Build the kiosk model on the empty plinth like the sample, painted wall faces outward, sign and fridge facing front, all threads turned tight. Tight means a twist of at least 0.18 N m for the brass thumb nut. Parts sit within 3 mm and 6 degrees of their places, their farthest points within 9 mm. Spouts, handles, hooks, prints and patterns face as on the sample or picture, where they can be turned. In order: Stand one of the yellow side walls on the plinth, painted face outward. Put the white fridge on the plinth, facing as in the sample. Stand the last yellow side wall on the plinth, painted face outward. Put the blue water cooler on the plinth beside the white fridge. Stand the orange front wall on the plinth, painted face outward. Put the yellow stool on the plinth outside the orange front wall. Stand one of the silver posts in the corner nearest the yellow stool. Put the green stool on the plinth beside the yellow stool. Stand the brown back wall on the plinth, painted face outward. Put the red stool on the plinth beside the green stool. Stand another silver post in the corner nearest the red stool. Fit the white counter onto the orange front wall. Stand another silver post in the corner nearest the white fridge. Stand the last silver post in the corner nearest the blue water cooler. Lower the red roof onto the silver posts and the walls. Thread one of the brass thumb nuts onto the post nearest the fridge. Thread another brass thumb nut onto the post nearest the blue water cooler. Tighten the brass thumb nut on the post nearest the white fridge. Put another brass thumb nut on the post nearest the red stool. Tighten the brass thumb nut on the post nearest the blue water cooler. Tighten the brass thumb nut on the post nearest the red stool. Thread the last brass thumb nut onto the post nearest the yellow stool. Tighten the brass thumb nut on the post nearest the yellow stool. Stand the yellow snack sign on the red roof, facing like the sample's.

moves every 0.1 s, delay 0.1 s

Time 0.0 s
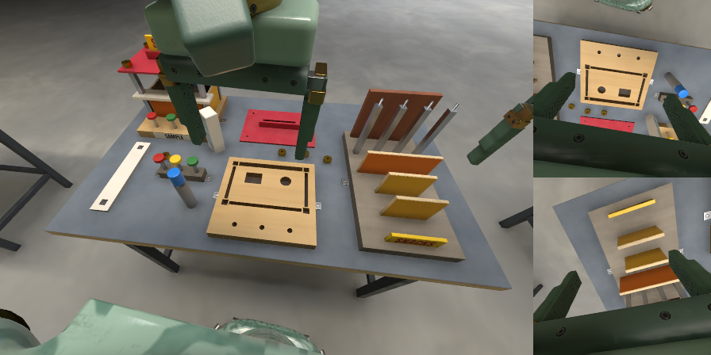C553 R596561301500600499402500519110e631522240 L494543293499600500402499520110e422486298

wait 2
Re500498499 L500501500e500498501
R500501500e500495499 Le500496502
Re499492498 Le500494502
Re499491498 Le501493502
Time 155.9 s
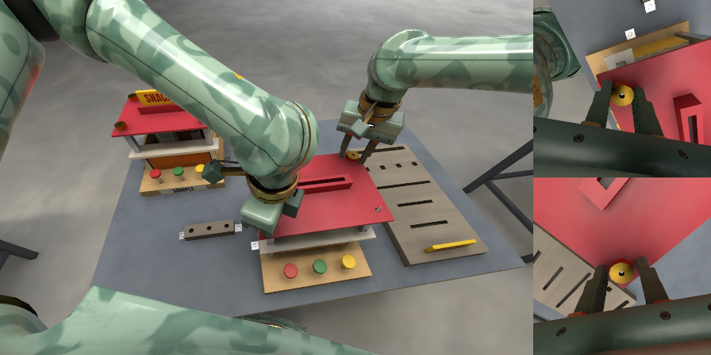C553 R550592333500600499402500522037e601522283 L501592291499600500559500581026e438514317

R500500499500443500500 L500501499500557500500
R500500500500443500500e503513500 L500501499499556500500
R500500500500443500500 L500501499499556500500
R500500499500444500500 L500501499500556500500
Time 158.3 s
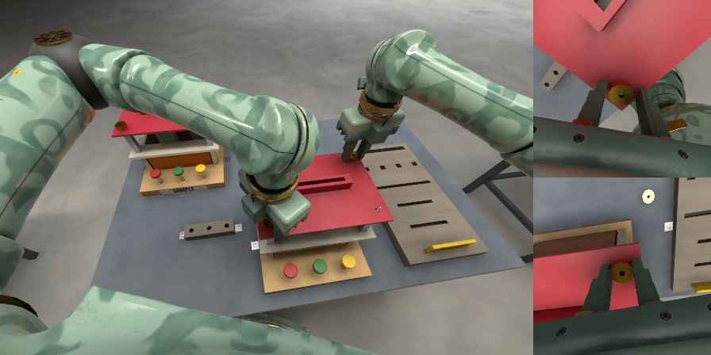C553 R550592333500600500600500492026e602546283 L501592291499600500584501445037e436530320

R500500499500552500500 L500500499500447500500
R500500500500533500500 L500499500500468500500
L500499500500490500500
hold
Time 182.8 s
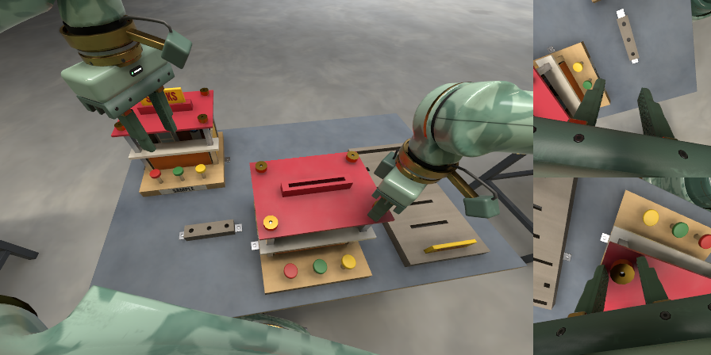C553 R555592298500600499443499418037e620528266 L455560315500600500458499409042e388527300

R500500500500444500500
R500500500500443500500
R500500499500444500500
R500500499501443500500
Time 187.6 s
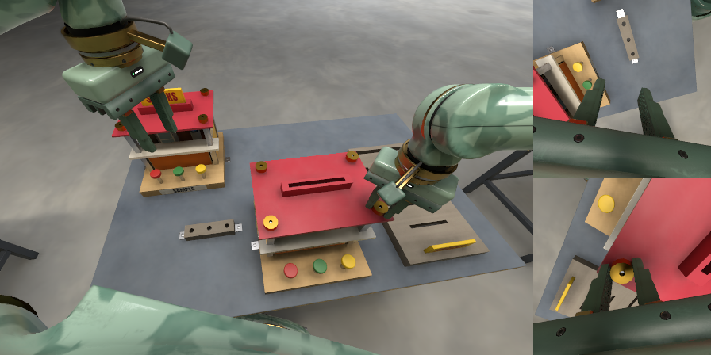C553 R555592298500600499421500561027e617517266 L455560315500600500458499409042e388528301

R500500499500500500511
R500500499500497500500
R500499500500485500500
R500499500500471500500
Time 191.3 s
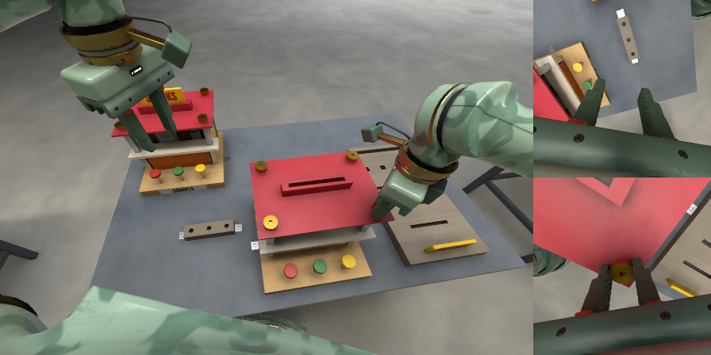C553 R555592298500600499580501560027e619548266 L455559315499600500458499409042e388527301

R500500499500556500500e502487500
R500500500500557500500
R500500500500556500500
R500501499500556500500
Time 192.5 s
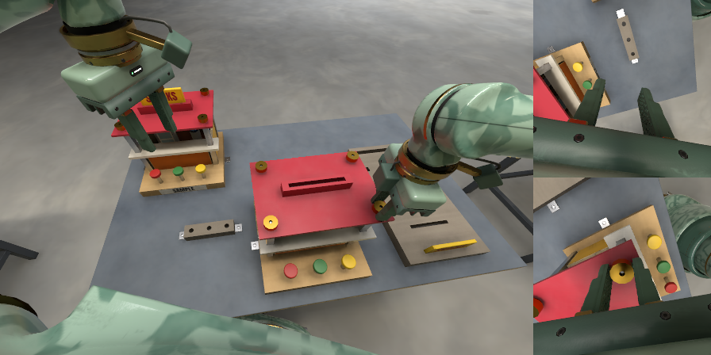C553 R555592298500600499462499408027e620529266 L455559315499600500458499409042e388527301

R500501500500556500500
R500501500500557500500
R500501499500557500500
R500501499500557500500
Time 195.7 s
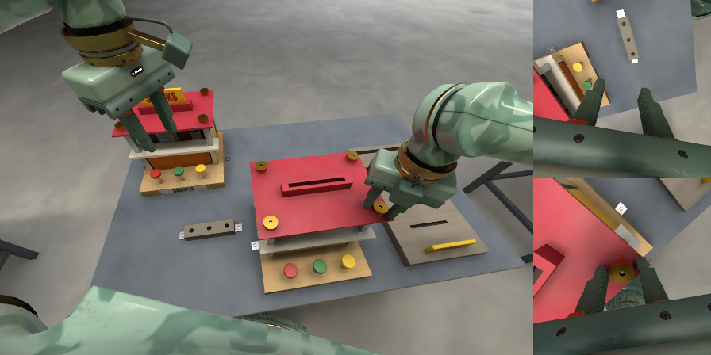C553 R555592298500600499599500486037e620543266 L455560315500600499458499409042e388528301

R500500500500443500500
R500500500500444500500
R500500499500445500500
R500500499500454500500
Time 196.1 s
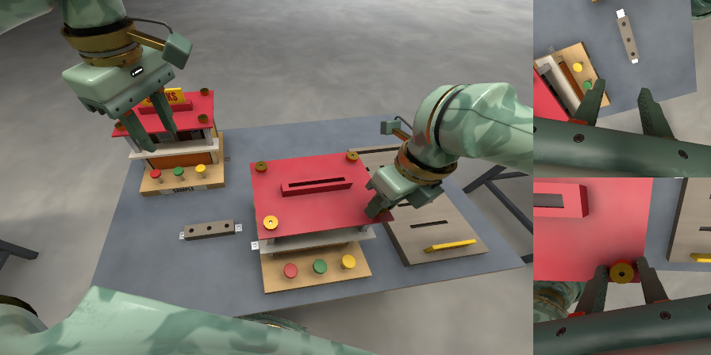C553 R555592298500600499581501558037e619549266 L455560315499600499458499409042e388528300

R499499500500466500500
R499499500500482500500
hold
hold
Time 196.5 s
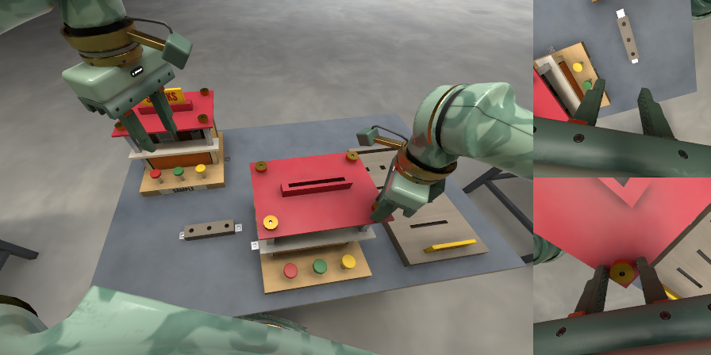C553 R555592298500600499550501587037e619552266 L455560315500600500459499409042e388528300

R500500499500500500475
R501500499500502500500
R501500499500515500500e501500499
R500500499500529500500
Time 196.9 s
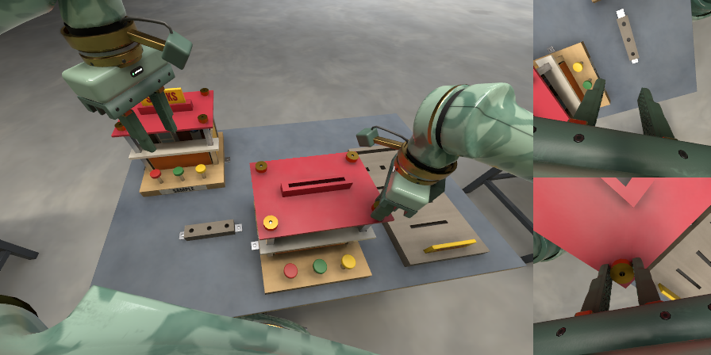C553 R555592298500600499558501582027e619552266 L455560315500600499458499409042e388528301

R500500499500542500500
R500500499500552500500
R500500499500556500500
R500500499500557500500
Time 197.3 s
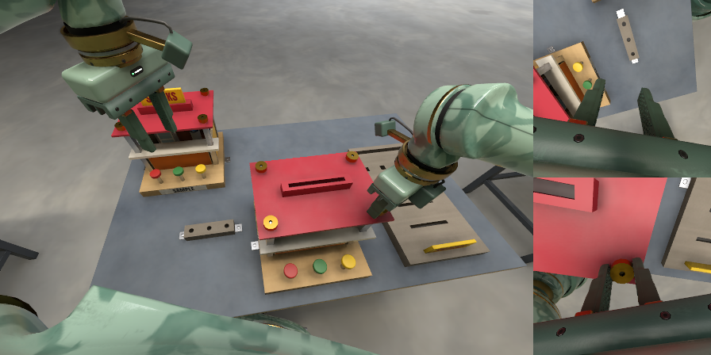C553 R555592298500600499598500521027e620545266 L455560315499600500459499409042e388527301

R500501499500556500500
R500501499500556500500
R500501499500557500500
R500501499500557500500
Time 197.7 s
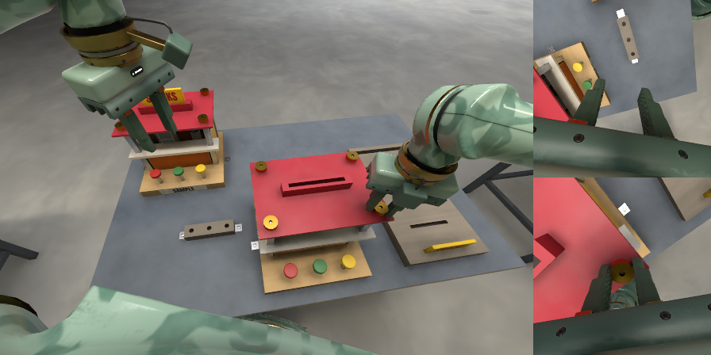C553 R555592298500600500580500440027e621539266 L455560315499600500458499409042e388528301

R500501500500556500500
R500501500500557500500
R500501499500556500500e498490501
R500501499500557500500
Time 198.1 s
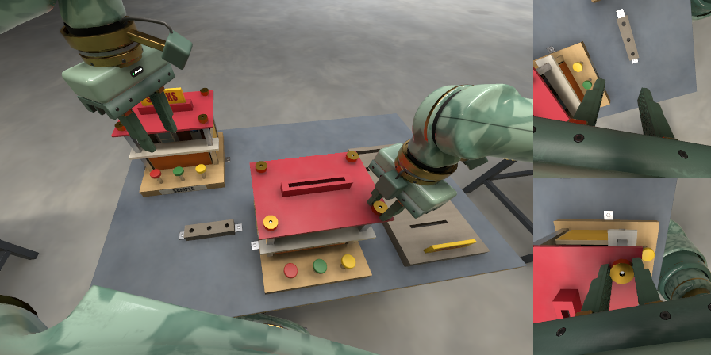C553 R555592298500600500516500401027e620533266 L455560315499600500458499409042e388527301

R500501500499556500500
R500501500499556500500
R500501499500557500500
R500501499500556500500
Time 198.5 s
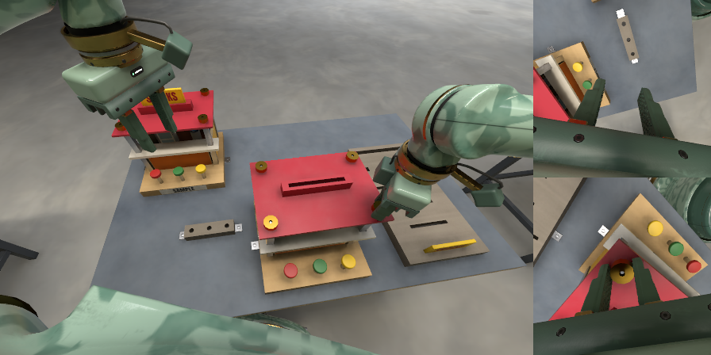C553 R555593298500600499436499423027e620527266 L455560315499600500458499409042e388528301

R500501499499556500500
R500501499499555500500
R500501499500546500500
R500501499500535500500
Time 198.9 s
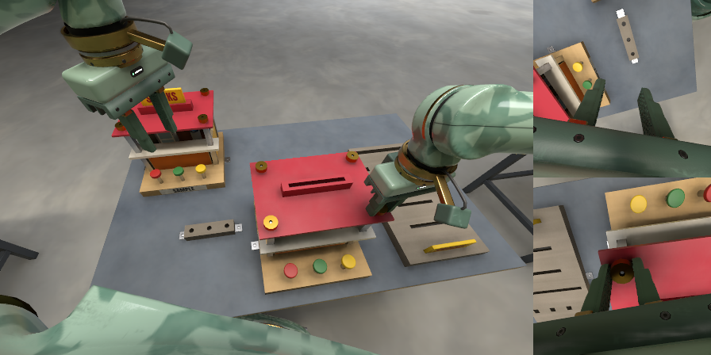C553 R555593298500600499400500502027e619521266 L455560315499600500458499409042e388528301

R500501500500520500500
hold
hold
R500500500500500500500
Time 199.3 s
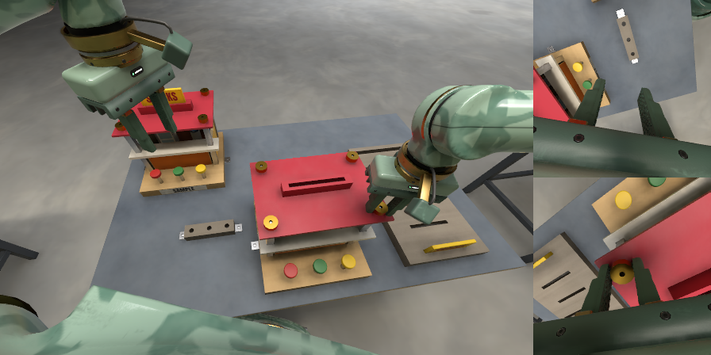C553 R555593298500600499402500519027e618520266 L455560315499600500458499409042e388527301

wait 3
R500500499500500500515
R501498499
R503489499500497500500
R507479499500493500500
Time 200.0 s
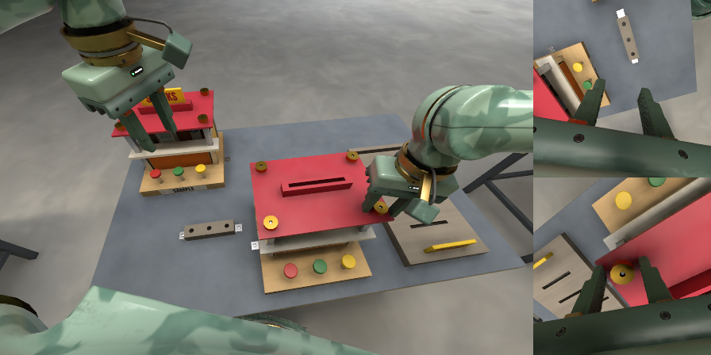C553 R556592298500600499402500518042e619519265 L455560315499600499458499409042e388527300

R518477498500485500500
R529481497500475500500
R540493497500466500500
R548504497500459500488
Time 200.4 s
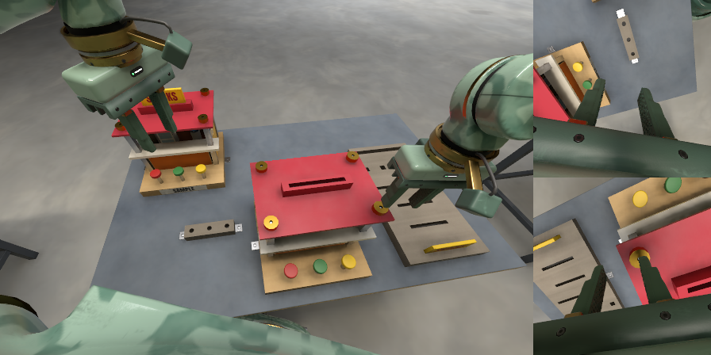C553 R568583297499600500402499481042e626520254 L455560315500600500459499409042e388528301

R551515496500457500500
R551523496500456499500
R550529496500457499500
R549534496500458499500
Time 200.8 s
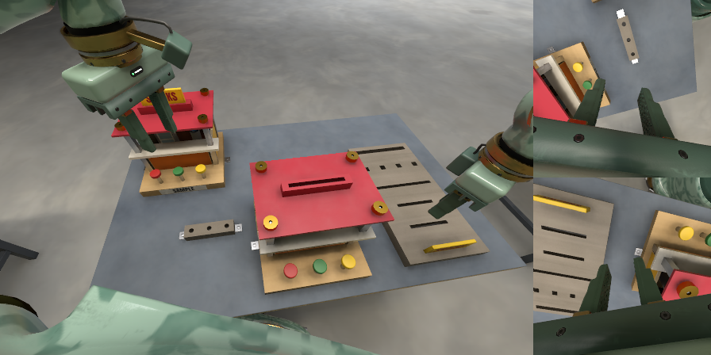C553 R590592296499600499434498425030e634532238 L455560315500600500458499409042e388528301

R546538496500460499500
R544540497500463499500
R541543498501465499500
R536545498501469499500
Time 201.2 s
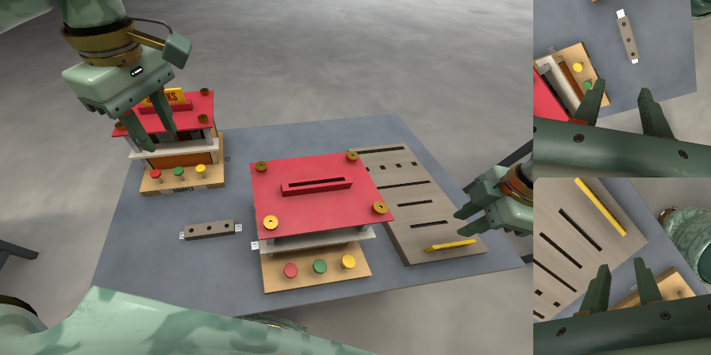C553 R609610295499600499485499401030e636539229 L455560315500600500458499409042e388528301

R529547497501474499500
R521545498501481500500
R512537499501490500500
R504526500
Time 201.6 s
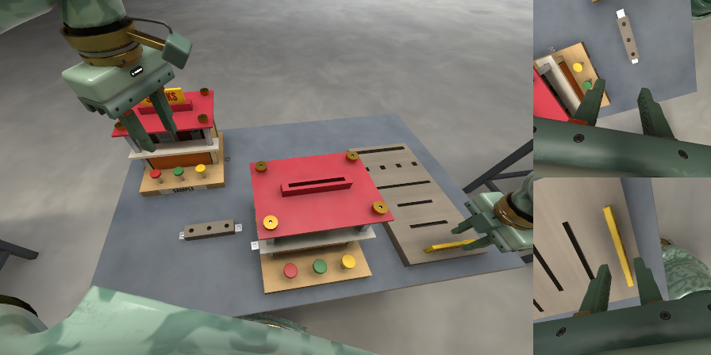C553 R619627294499600499513499401030e635544229 L455560315500600500459499409042e388527301

R499514500
R499504500500500499500
hold
hold
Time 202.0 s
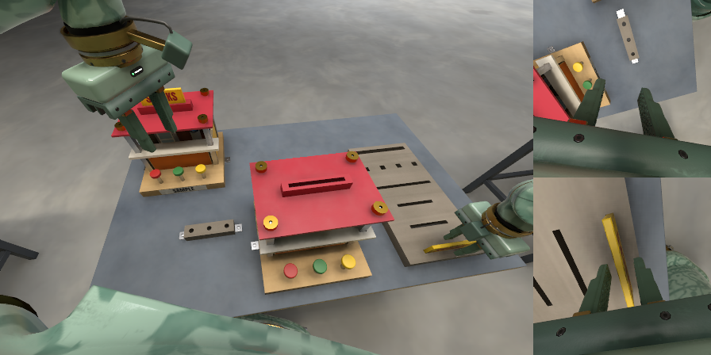C553 R619632294500600499515499401030e635546230 L455560315499600500459499409042e388527301

R499505500e500498502
R499511500
R500511501501500500500
R500509500
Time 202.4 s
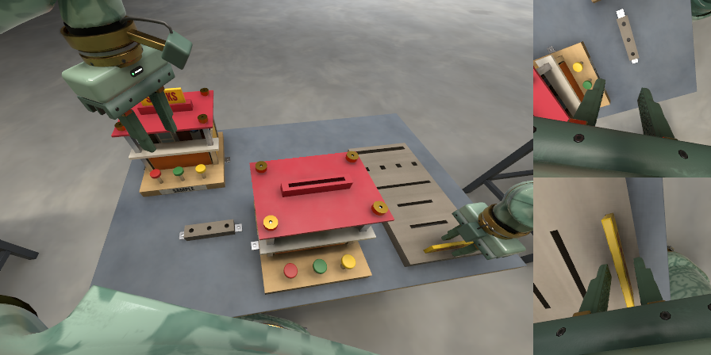C553 R619635294500600500514500401030e635546232 L455560315499600500458499409042e388527301

hold
R500501499
hold
R500500500500500500470
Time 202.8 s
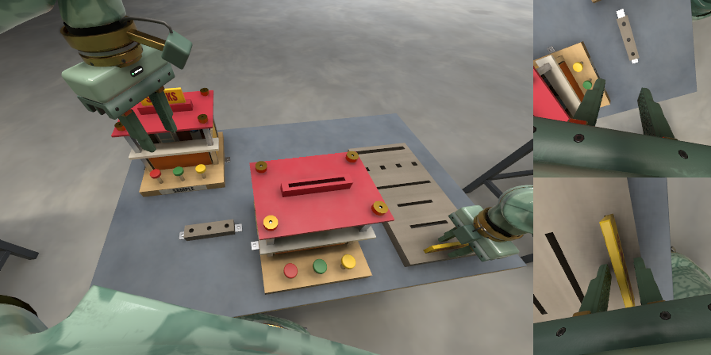C553 R619637294500600500514500401030e635547232 L455560315499600500458499409042e388527301

hold
hold
hold
hold
hold
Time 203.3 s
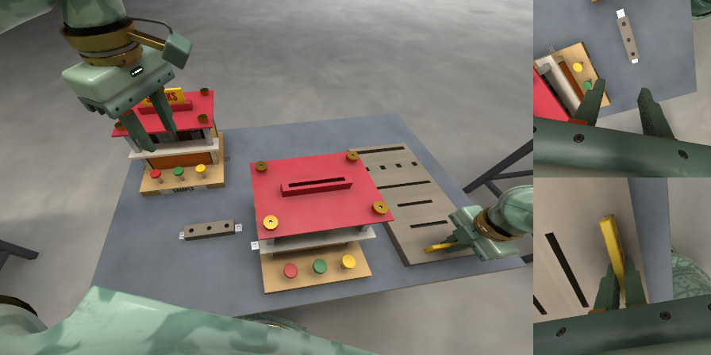C553 R619637294500600500514500401008e635547232 L455560315499600500458499409042e388527301

R500489499
R500477500
R499466500
R496458501
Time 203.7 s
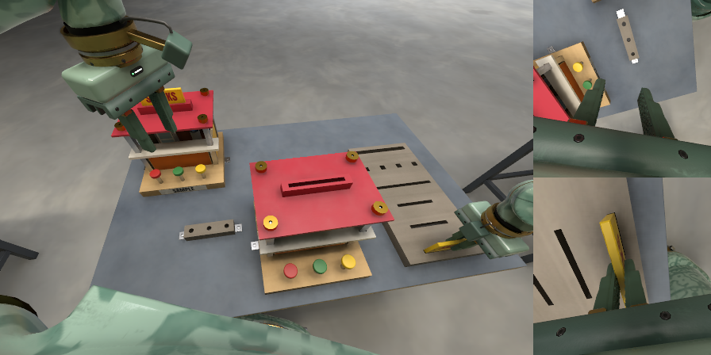C553 R619628294500600501514501401008e635544229 L455560315499600500459499409042e388527301

R491451505
R483447509
R475447514
R468451517e497485522
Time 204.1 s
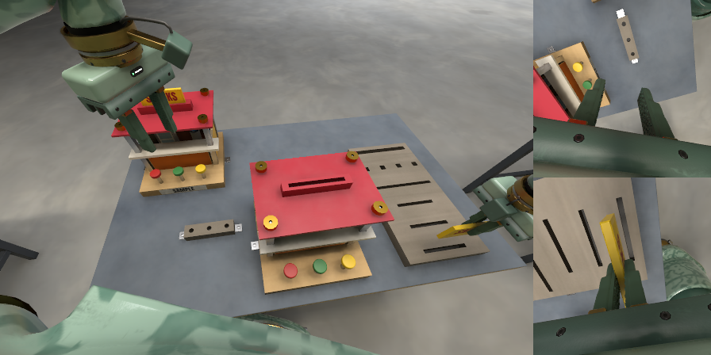C553 R610603299500600501514501401008e636539230 L455560315499600500459499409042e388527301

R462457518e494483530
R458461518
R454465518
R451469517
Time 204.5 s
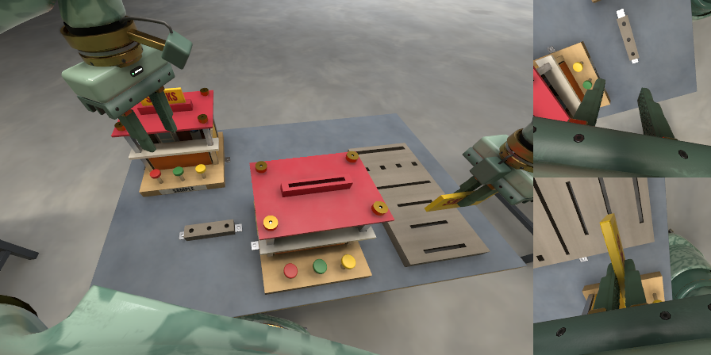C553 R591587307500600500514500401008e632532244 L455560315499600500458499409042e388527301

R449472515
R447475514
R446478511
R444480508
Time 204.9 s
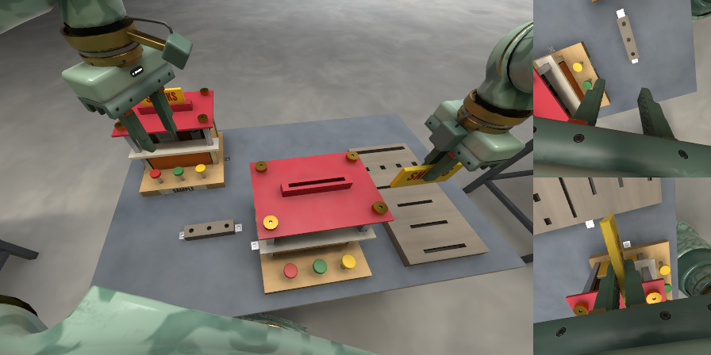C553 R568576312501600500515500401008e622523261 L455560315499600500458499409042e388527300

R443483506
R443486503500499501500
R441490500
R442496498
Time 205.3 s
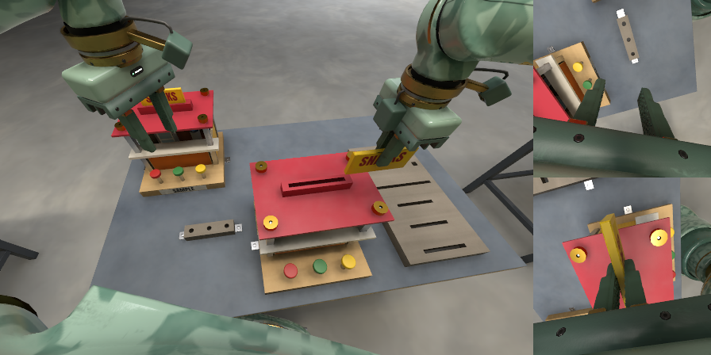C553 R545571313501600499515499401008e607515276 L455560315499600500458499409042e388527301

R448505496
R457513495
R472518496
R487518498
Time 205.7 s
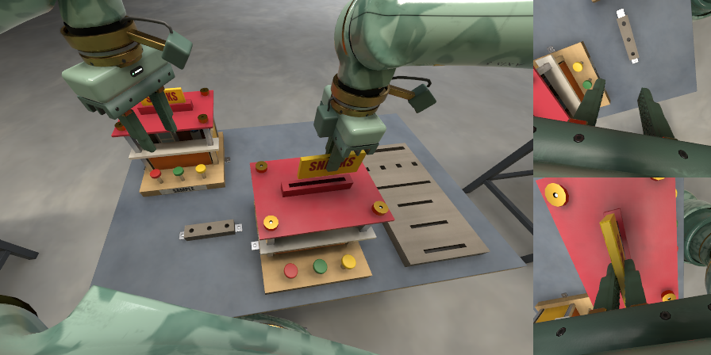C553 R526577312501600499515499401008e594515285 L455560315499600500458499409042e388527300

R496512499
hold
hold
hold
R501500500
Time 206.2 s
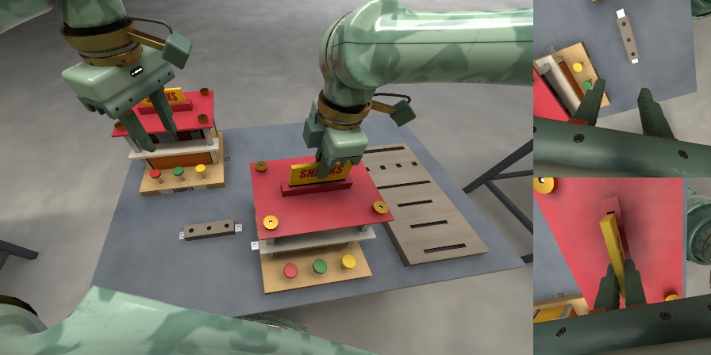C553 R525579312500600500515500401008e593517286 L455560315500600500458499409042e388527301

R501501500
R501503500500501499500
R501504500
R500504499500500500500
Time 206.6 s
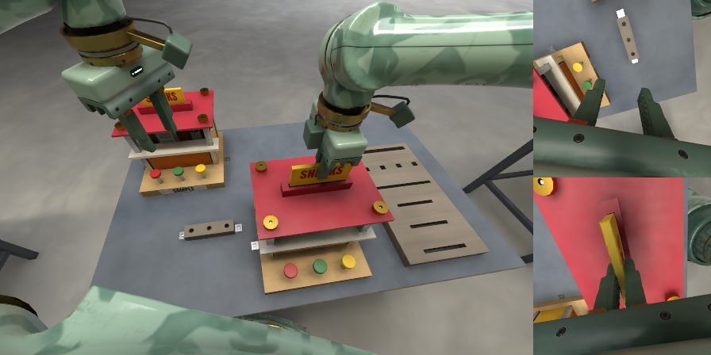C553 R526580312501600499514499401008e593518286 L455560315499600500459499409042e388527300

R500504499
R500504499
R500504500
R500505500
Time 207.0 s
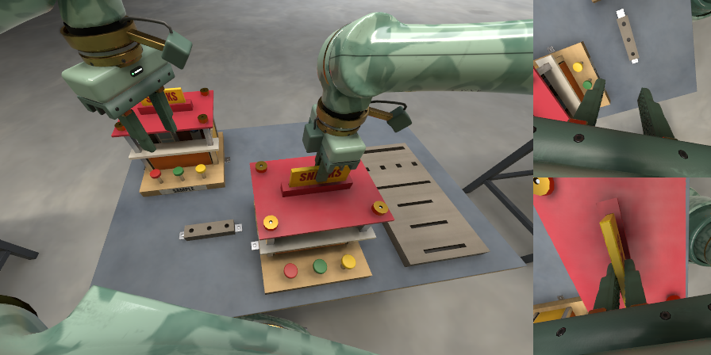C553 R526583312501600499515499401008e593519286 L455560315500600500459499409042e388527301

R500506499
R501506499
R501506499
hold
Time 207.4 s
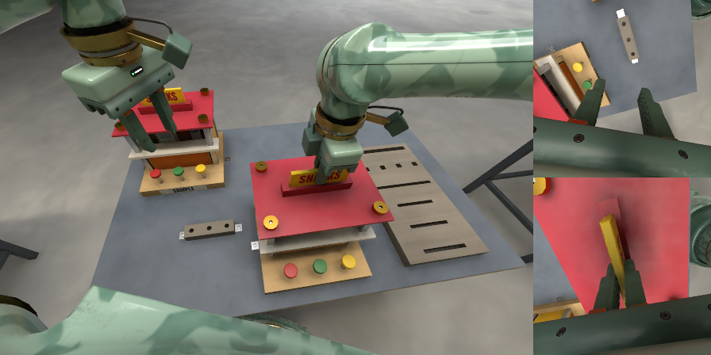C553 R526584312500600500515500401008e593520287 L455560315500600500458499409042e388527301

R500503500
hold
hold
R500502500500500500516
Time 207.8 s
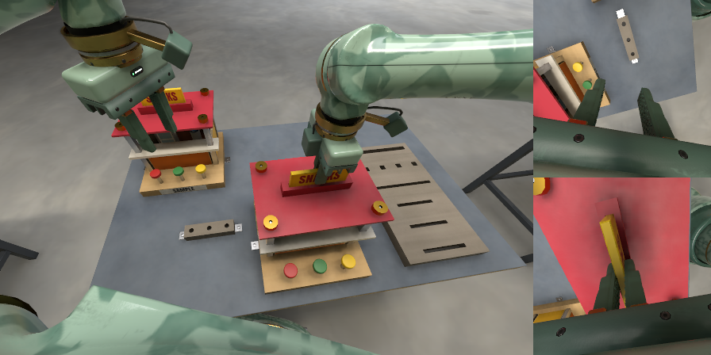C553 R526584312500600499515499401009e593520287 L455560315499600500458499409042e388528301

R500498500
R500488500
R500475500
R500463499
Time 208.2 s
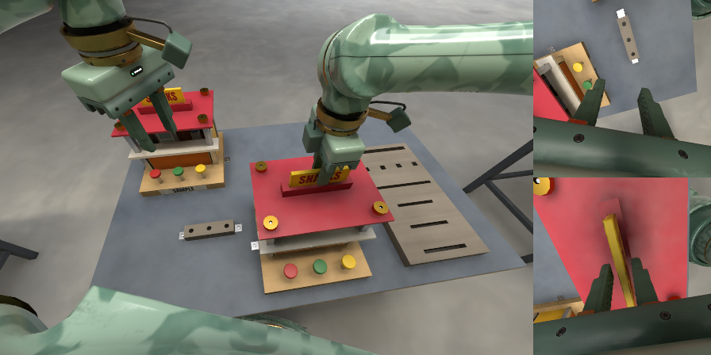C553 R526577312500600499515499401024e593517286 L455560315499600500459499409042e388527301

R500453499
R500449500
R500452499
R500463499
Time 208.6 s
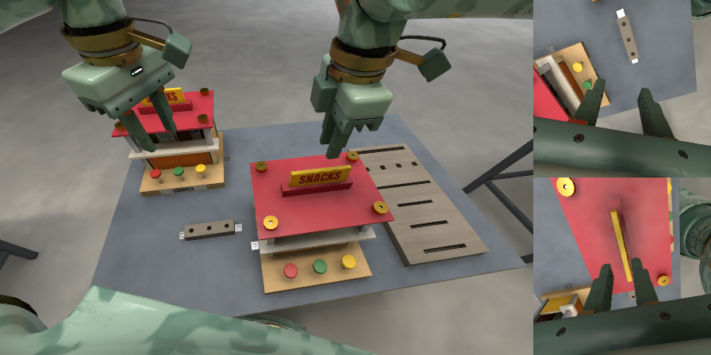C553 R526558312500600500515500401024e592504281 L455560315499600500459499409042e388527301

R500476500
R500488500
hold
hold
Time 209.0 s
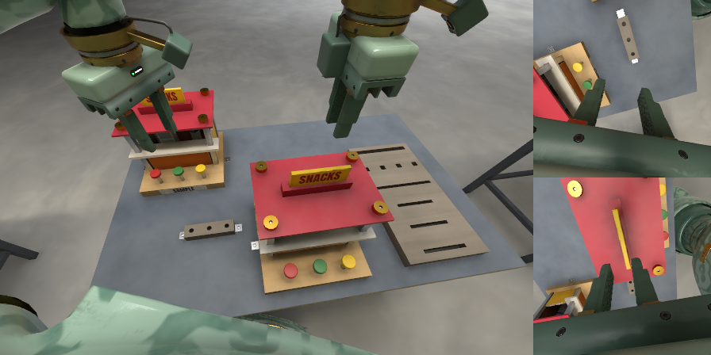C553 R526552312500600499515499401024e591500280 L455560315499600499458499409042e388527300

hold
hold
hold
hold
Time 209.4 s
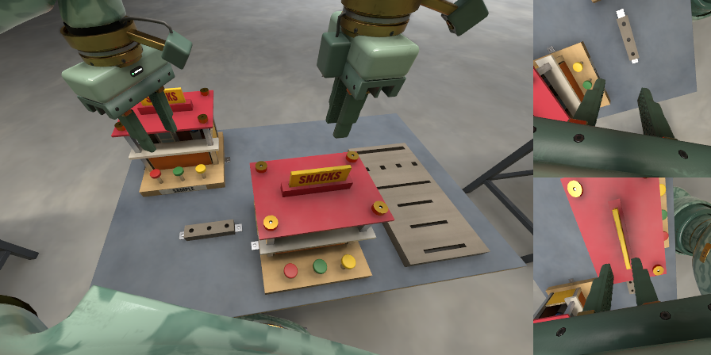C553 R526552312500600499515499401024e591500280 L455560315499600500458499409042e388527301

hold
hold
hold
hold
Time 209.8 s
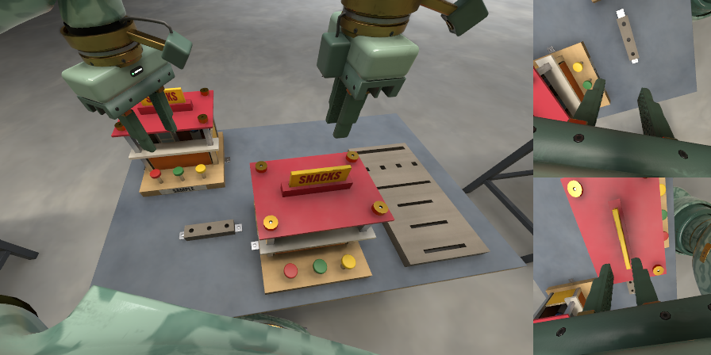C553 R526552312500600499515499401024e591500280 L455560315499600500458499409042e388527300

done
